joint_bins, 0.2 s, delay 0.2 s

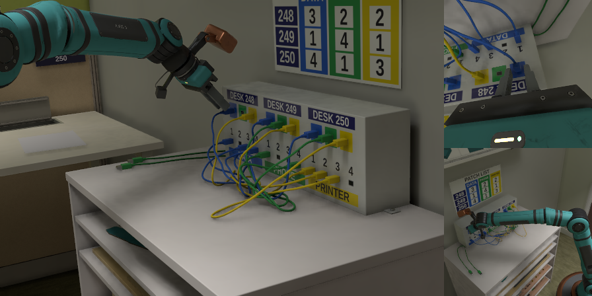R joints -19 17 81 -30 50 49, 934 204 154, 63 -19 -75, 29 96 0, 25. Camera -194 -963 436, 67 70 -24, 71 -70 -6

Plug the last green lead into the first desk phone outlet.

133 123 134 176 113 52 59
